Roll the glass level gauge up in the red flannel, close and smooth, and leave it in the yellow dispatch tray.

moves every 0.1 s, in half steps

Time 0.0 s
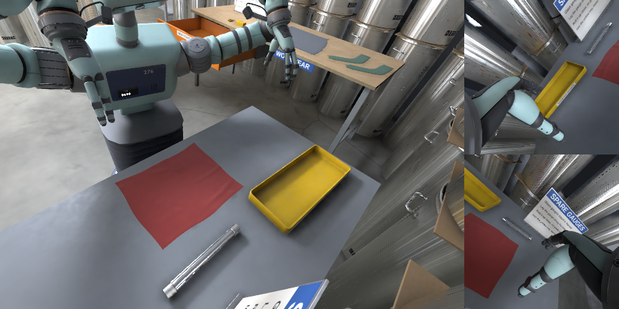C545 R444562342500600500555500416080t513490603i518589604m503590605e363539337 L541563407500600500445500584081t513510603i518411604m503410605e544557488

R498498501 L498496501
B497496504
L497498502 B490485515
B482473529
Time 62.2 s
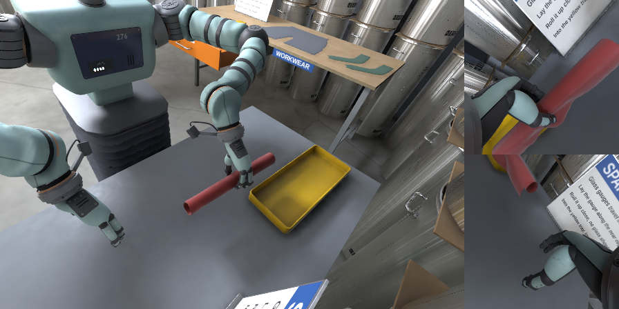C545 R446613304491599505585510448063t513501604i518577605m503577605e360539310 L517607338500600500434500575025t512484605i518448606m503447606e523552427

L600500527500502500500
L600498527500504500500
L601498524499504498500
L602500526
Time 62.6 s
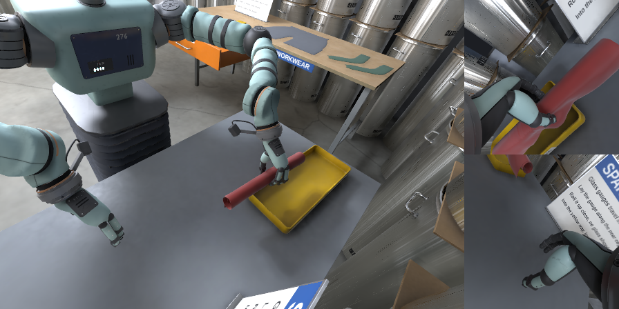C545 R446612304491600505585510448063t513501604i518577605m503577605e360539310 L540608342499600500436500577025t512484605i518448606m503447606e526554435

L602498526499502498500
L599498525500504500500
L599498525
L596498524501502497500
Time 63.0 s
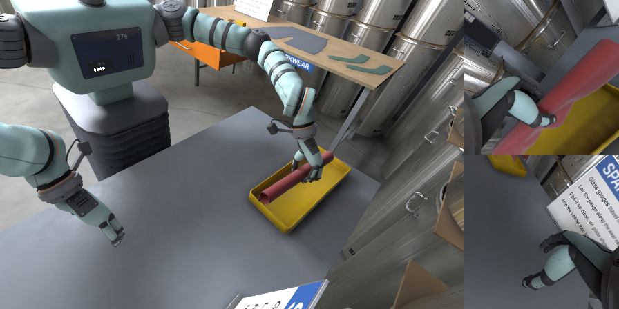C545 R446612304491600505585510448063t513501604i518577605m503577605e360539310 L564608347499600500437499578025t512484605i518448606m503447606e527558436

L578498520501504497500
L556498515
L528496510
hold
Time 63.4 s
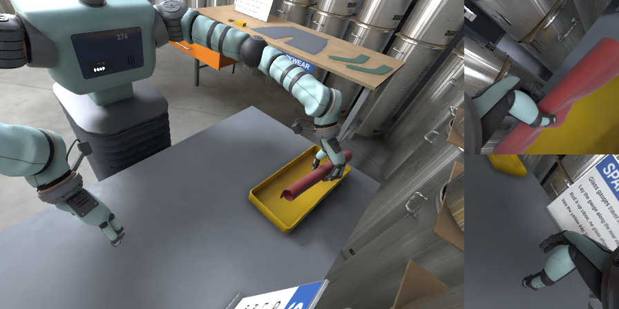C545 R446612304491599505585510448063t513501604i518577605m503577605e360539310 L577609350499600500439499579025t512484605i518448606m503447606e524560431

L497494502
hold
L497496502
hold
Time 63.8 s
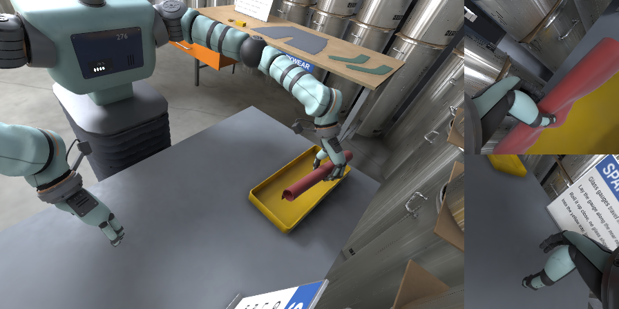C545 R446612304491599505585510448063t513501604i518577605m503577605e360539310 L578609350500600500439500579024t512484605i518448606m503447606e524560431

hold
hold
hold
hold
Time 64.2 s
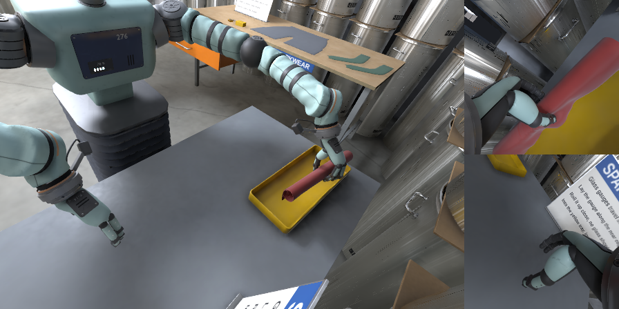C545 R446612304491599505585510448063t513501604i518577605m503577605e360539310 L577609350500600500439500579024t512484605i518448606m503447606e524560431

hold
hold
L500518507500496500500t502480495i499512496
L502540511500492500500t501482496i499510497m501506498
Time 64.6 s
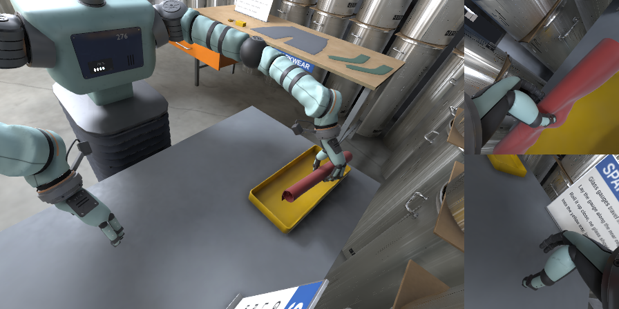C545 R446612304491600505585510448063t513501604i518577605m503577605e360539310 L578611350500600500438500578024t512484605i518448606m503447606e524561431

L503550515500490500500t501484497i499509497m501505498
L501550516499490498500t501486497i499508497
L491546518t501487498i500508498e503518512
L483534521i500507498m500504498e509510520
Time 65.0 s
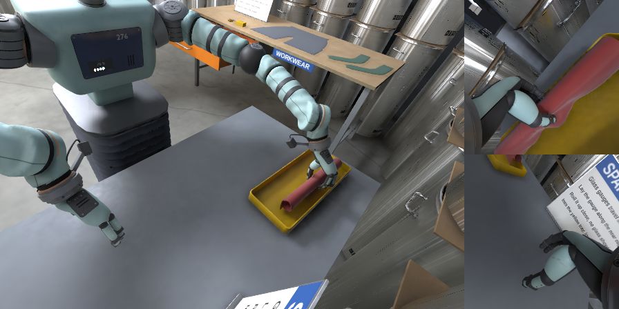C545 R446612304491599505585510448063t513501604i518577605m503577605e360539310 L578623353500600500433500574025t512484605i518448606m504447606e525566433

L481526522t501488498e508510523
L480520521
L478512522t501489498m500504499
L478504522i499506498
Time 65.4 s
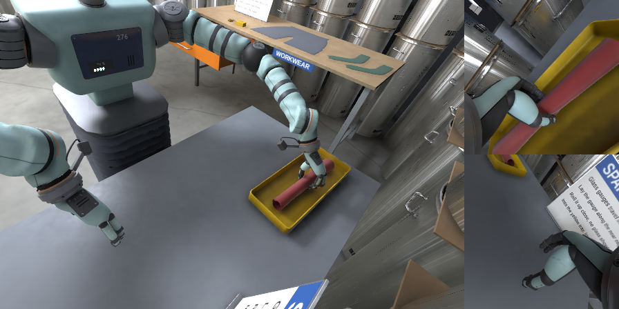C545 R446612304491599505585510448063t513501604i518577605m503577605e360539310 L574628357501600500433500574025t512484605i518448606m504447606e527567440

L482500520
L483500518
L489500512
hold
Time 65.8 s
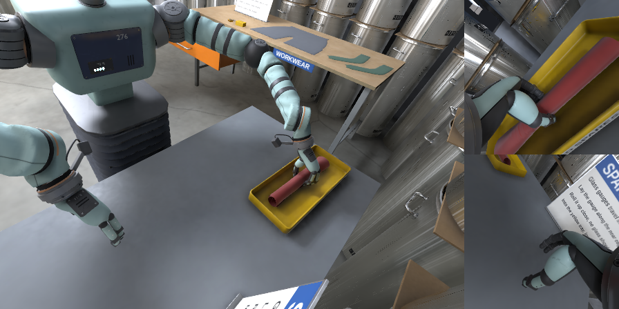C545 R446612305491600505585510448063t513501604i518577605m503577605e360539310 L572629360501600500433501574025t512484605i518447606m504447606e529566445

hold
hold
hold
L497496502
L494496502
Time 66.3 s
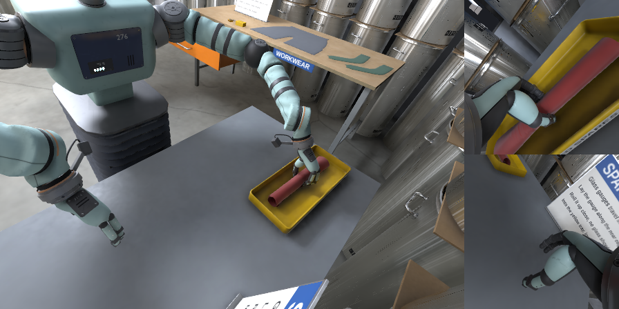C545 R446612305491599505585510448063t513501604i518577605m503577605e360539310 L571629360500600500433500574025t512484605i518447606m504447606e529566445

hold
hold
hold
L497500502t501492499i500504499m500501499
Lt500499500i500494500m500492500
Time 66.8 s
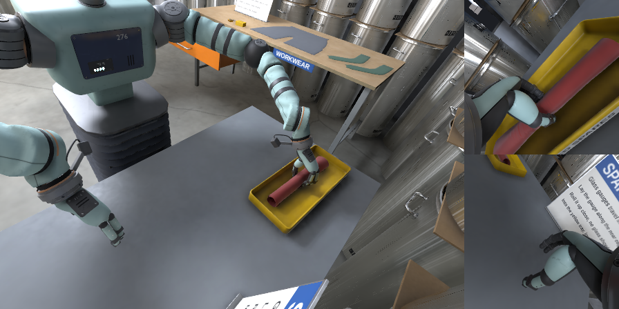C545 R446612304491599505585510448063t513501604i518577605m503577605e360539310 L571629360500600500433500574025t513484605i518447606m504446606e529566445

L496498505t500508500i500482500m500484500
L494492506t500512500i500480500m500481500
L496470505i500484499
L498446504i500493499
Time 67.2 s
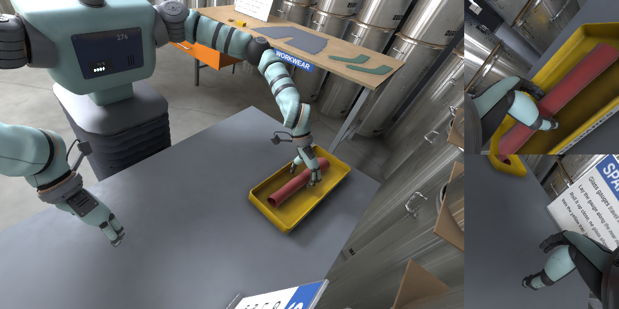C545 R446612304491599505585510448063t513501604i518577605m503577605e360539310 L571626361501600500433500574054t512494605i518427606m504427606e529565446

L494430506
L488420508
L474420522e507452532
L458426538e506446549
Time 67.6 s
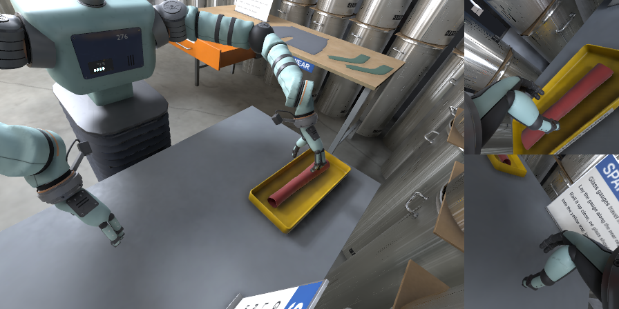C545 R446612304491599505585510448063t513501604i518577605m503577605e360539310 L567609365501600500433501574057t513495605i518426605m504426606e531555452

L446434549e505454557
L441440552
L450454544
L465466531
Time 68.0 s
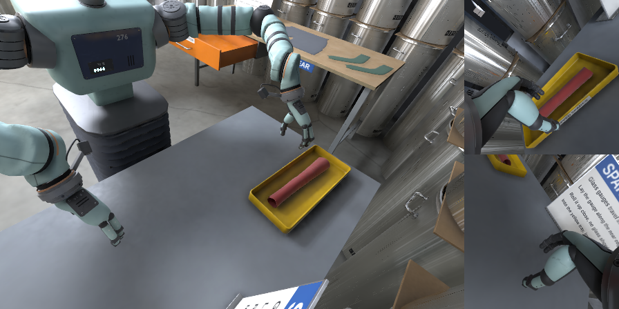C545 R446612305491600505585510448063t513501604i518577605m503577605e360539310 L556598374501600499433501574057t513496605i518426605m504426606e532546465

L480482516
hold
hold
hold
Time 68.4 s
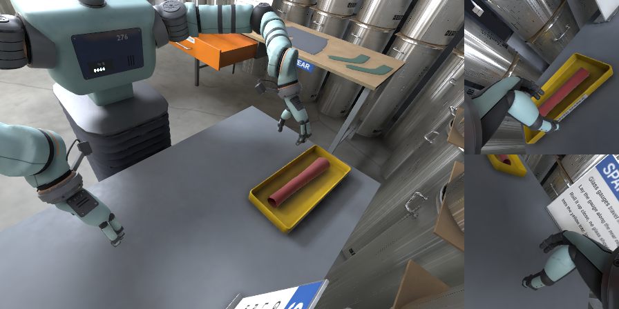C545 R446612304491599505585510448063t513501604i518577605m503577605e360539310 L554597376501600500433500574057t513495605i518426605m504426606e531545468

hold
hold
hold
hold
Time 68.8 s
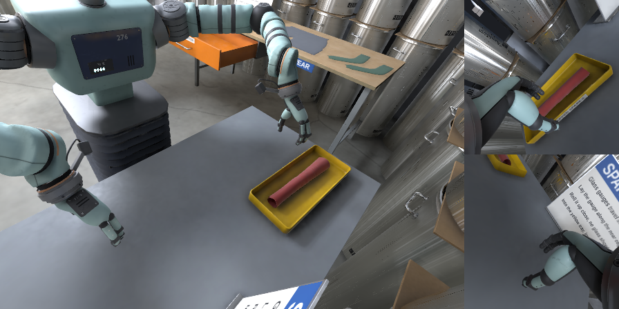C545 R446612305491599505585510448063t513501604i518577605m503577605e360539310 L554597376500600500433500574057t513495605i518426605m504426606e531545468

hold
hold
hold
hold
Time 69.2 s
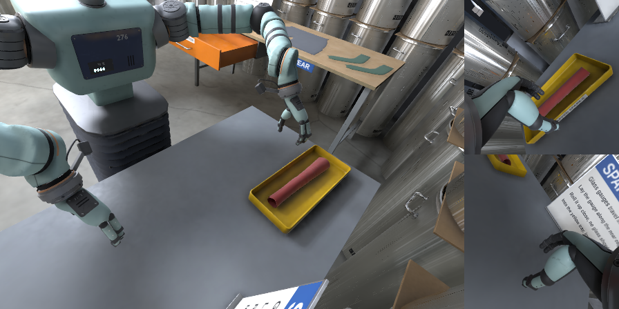C545 R446612304491599505585510448063t513501604i518577605m503577605e360539310 L554597376500600500433500574057t513495605i518426605m504426606e531545468

done
